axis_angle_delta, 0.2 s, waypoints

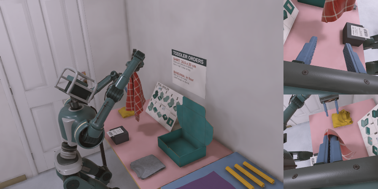R 452 5 531, 1 75 -66, 100 -1 1, 2. L 463 268 268, 0 -86 -50, -100 0 0, 55. Base. Camera -146 -1478 1055, 37 83 -41, 90 -44 -8

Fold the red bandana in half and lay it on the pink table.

right position: 0.0 0.0 0.0; gripper: 0.0
left position: 0.0 0.0 0.0
base: 0.0 0.0 0.0
